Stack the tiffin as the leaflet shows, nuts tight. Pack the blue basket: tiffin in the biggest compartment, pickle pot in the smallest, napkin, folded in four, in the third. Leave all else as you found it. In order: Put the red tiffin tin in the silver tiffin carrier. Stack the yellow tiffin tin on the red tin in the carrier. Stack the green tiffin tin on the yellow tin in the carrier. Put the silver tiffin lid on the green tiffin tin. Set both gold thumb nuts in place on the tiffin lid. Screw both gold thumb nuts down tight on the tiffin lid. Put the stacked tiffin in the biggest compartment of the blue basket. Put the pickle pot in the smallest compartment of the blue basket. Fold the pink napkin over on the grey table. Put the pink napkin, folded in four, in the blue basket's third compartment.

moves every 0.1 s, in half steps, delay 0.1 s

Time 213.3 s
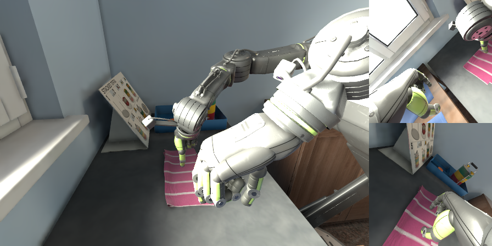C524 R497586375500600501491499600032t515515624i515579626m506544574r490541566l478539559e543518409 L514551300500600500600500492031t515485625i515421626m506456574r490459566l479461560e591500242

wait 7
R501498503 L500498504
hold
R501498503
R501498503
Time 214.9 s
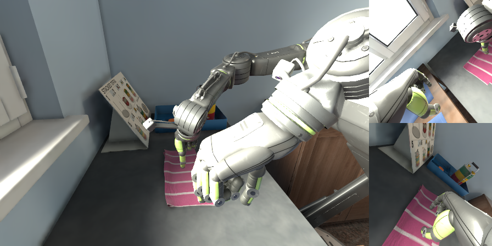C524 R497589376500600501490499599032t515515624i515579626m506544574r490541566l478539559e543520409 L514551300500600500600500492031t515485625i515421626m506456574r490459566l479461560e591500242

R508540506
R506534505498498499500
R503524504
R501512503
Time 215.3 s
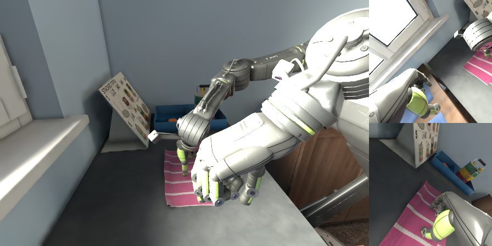C524 R498597377500600500487500599032t515515624i515579626m506544574r490541566l478539559e544525410 L514551300500600500600500492031t515485625i515421626m506456574r490459566l479461560e591500242

R502502501
hold
hold
R502500501
R502504501
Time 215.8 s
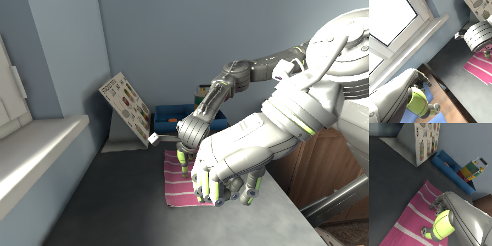C524 R498599377500600500487500599032t515515624i515579626m506544574r490541566l478539559e545526410 L514551300500600500600500492031t515485625i515421626m506456574r490459566l479461560e591500242

R502506501
R501506503
R503508504
hold
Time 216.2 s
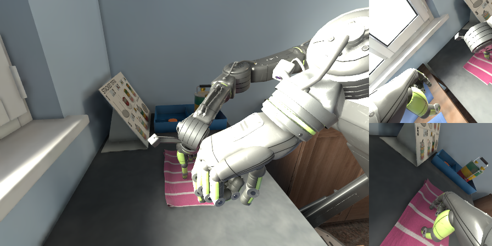C524 R498599377500600500487500599032t514515624i515579626m506544574r490541566l478539559e545527410 L514551300500600500600500492031t515485625i515421626m506456574r490459566l479461560e591500242

L501498503
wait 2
Rt501501500
hold
Ri500500499
hold
R504506502
hold
Ri500500501
R503506504500500500500
Rt502501501
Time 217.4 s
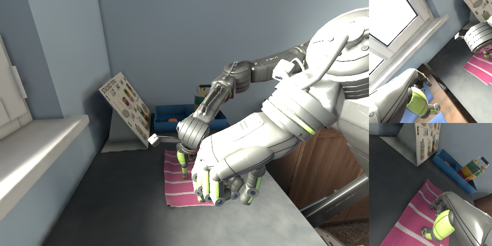C524 R498599376500600499487501599032t515515624i515579625m506544574r490541566l478539559e545527410 L514551300500600500600500492031t515485625i515421626m506456574r490459566l479461560e591500242

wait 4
Ri500501500
hold
Rt502501500
hold
hold
R503508504500500500500t502501499
hold
R503506504
hold
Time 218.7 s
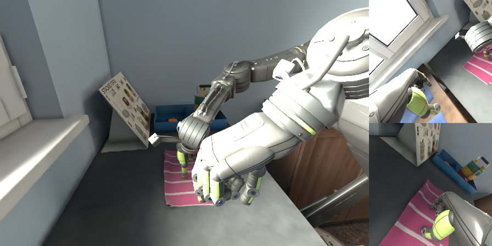C524 R498599377499600499487501599030t516516624i515578625m506544574r490541566l478539559e545527410 L514551300500600500600500493031t515485625i515421626m506456574r490459566l479461560e591500242

R504506502498500499500t500499500
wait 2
Rt499505500i500495500
hold
R502508501
Rt499504500i500495500
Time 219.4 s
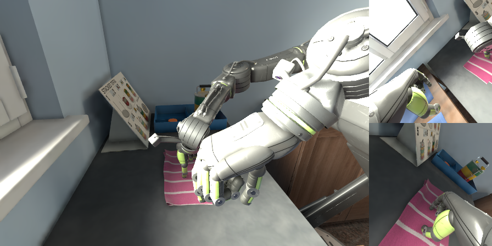C524 R498599377499600499487501599027t515519624i515576625m506544574r490541566l478539559e545527410 L514551300500600500600500492031t515485625i515421626m506456574r490459566l479461560e591500242

hold
R504506502i501495500
Rt500503500i501495500
Rt500503500i500495500
R504508500t500503500i500495500
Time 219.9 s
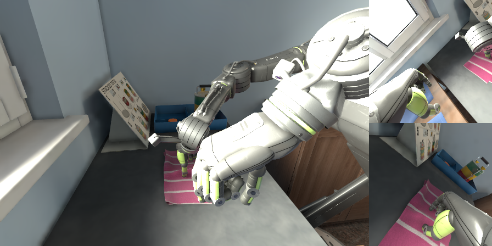C524 R498599377499600499487501599023t515521624i515574625m506544574r490541566l478539559e545527410 L514551300500600500600500492031t515485625i515421626m506456574r490459566l479461560e591500242

Rt500503500i501500500
R504506500t500503500i500501500
Rt500500501
Rt500502500i500494500m500500499
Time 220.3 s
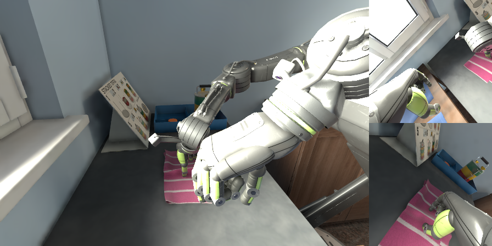C524 R498599377499600499487501599020t515524624i515573625m507544574r490541566l478539559e545527410 L514551300500600500600500492031t515485625i515421626m506456574r490459566l479461560e591500242

Rt500506499i501490499m500500497r500500498l501500498
R504508502t501511497i502486497r500500497
Rt501511497i502488497m500500497l501500497
Rm500500497r500500497
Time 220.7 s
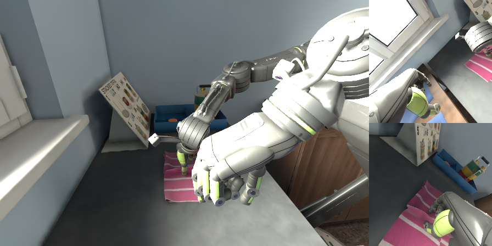C524 R498600377500600499487501599007t515531623i516562624m507544572r490541563l479539558e545527410 L514551300500600500600500492031t515485625i515421626m506456574r490459566l479461560e591500242

Rt500504500m500500497r500500497l500500498
Rt500503500i500498500m500500497l500500498
R503506504t500503500i499498500m500500497r500500497l500500498
Rt500503500i500497500m500500497l500501498
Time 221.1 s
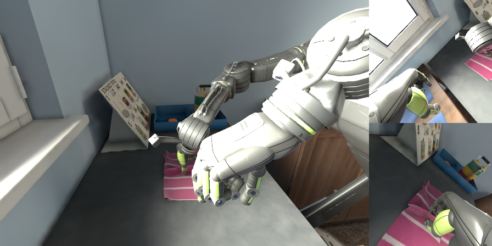C524 R498600376500600498487502599000t516536622i517557623m507544568r490540560l479539555e545527410 L514551300500600500600500493031t515485625i515421626m506456574r490459566l479461560e591500242

Rt500504500i500497500m500500497r500501497l500501498
Ri500496500m500500497l500501498
Rt500504499i500496499m500501498l500501498
Rt501505499i501495499m500501498r499501499
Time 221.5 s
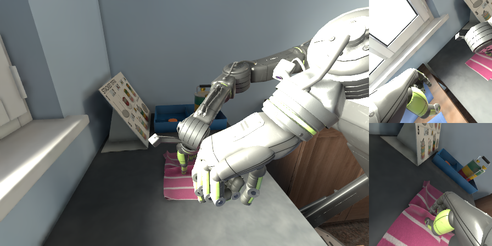C524 R498600376499600498487502599000t515537622i516555623m507544564r490541557l478541552e545527410 L514551300500600500600500493031t515485625i515421626m506456574r490459566l479461560e591500242

Rt501505499r499501499l500501499
R503506504
R503504504t501506499i501495499r500501499
hold
Rt500506498
Rt500507498i500494498
R503504504
hold
Rt501507498
Ri501494498
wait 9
R503498504
R503494504
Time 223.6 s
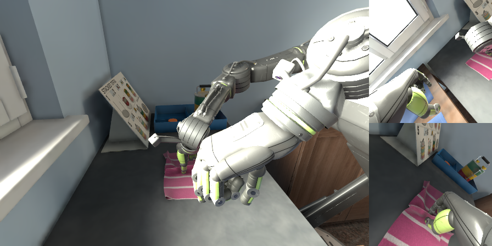C524 R498600376500600498487502599000t515538623i517554624m507545562r490543556l478542551e545527410 L514551300500600500600500493031t515485625i515421626m506456574r490459566l479461560e591500242

R501486503
R501478503t501507498
R502470501
R504468502
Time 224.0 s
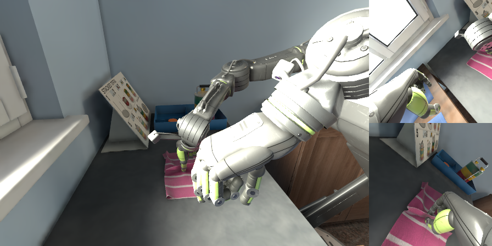C524 R498597377500600498487501599000t515539623i517554624m507545562r490543556l478542551e544526411 L514551300500600500600500492031t515485625i515421626m506456574r490459566l479461560e591500242

R502478501
R501490503t501507498i501493498
hold
Rt501508498
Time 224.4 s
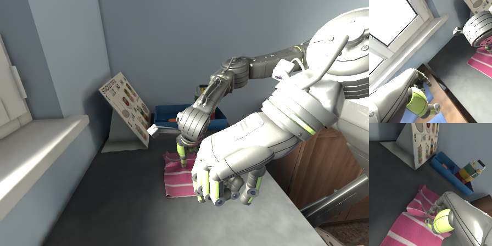C524 R498593377500600499487501599000t515538623i517554624m507545562r490543556l478542551e544524412 L514551300500600500600500492031t515485625i515421626m506456574r490459566l479461560e591500242

hold
Rt501509497i501493497
Ri501492497
hold
R502496501
R502482501
R502462501
R503446504
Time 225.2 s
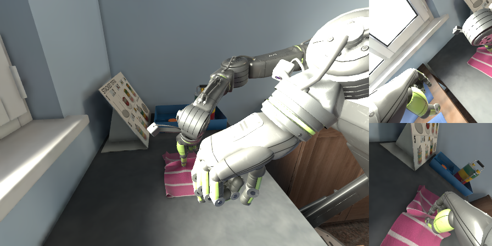C524 R498591376500600499487501599000t515539623i516554624m507545562r490543556l478542551e544523413 L514551300500600500600500492031t515485625i515421626m506456574r490459566l479461560e591500242

R503434504
R501418503e494452508
R502410505e493428506
R500406520e498416514
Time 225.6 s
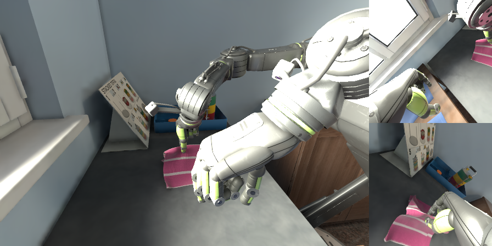C524 R498576377500600498487502599000t515539623i516554624m507545562r490543556l478542551e542516415 L514551300500600500600500492031t515485625i515421626m506456574r490459566l479461560e591500242

R496410538e502414525
R493424558e505430542
R489440576e507450556
R488456587501502498500e511460562
